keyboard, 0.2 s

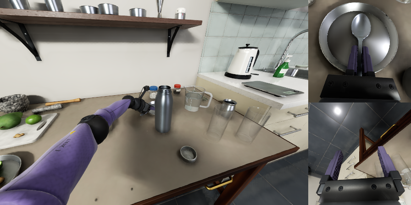R 321 124 2, 0 100 0, -87 0 50, 68. L -10 332 530, 64 54 54, 65 -1 -76, 9. Camera 362, 0 48 87, 100 0 0

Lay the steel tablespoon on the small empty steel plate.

L> f2 x9
